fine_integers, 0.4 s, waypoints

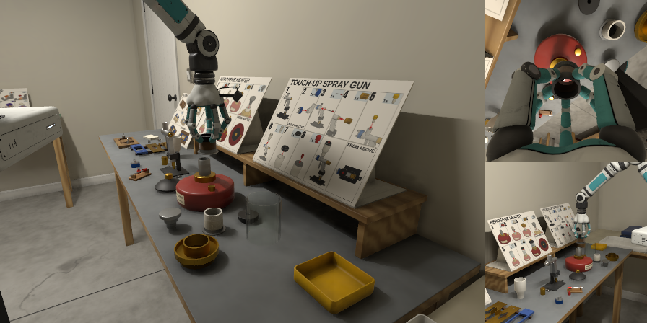R 546 204 217, 0 0 -100, -100 -6 0, 43, tips 0 -30 146, 28 -9 146, 17 24 146, -18 23 146, -27 -9 146. Camera 454 -646 402, 22 93 -30, 97 -23 -1
54578,20422,21714,22857,-21542,29,4277,0,-2952,14596,2807,-872,14634,1728,2364,14622,-1766,2346,14644,-2738,-892,14608

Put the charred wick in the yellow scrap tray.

60849,5239,20602,20339,-23924,47,2785,0,-1762,14082,993,-295,13750,592,868,13746,-466,946,13744,-1056,-308,13805
